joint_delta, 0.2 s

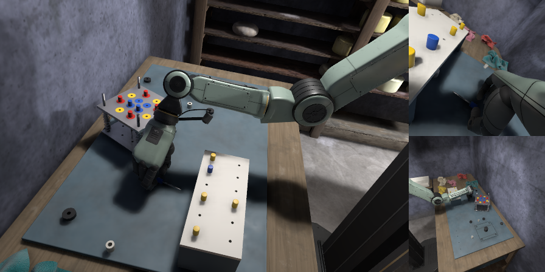R joints -7 33 63 34 -82 -67, 688 201 902, 0 0 -100, 27 96 0, 11, tips 22 35 128, 24 78 130, 8 53 89, -13 49 79. Torso joints 732. Base. Camera 547 664 1493, 5 -75 -66, -98 -17 12

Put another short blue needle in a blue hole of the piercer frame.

R500503534498469521501t500500500i500500500m500500500r500500499 B500500500
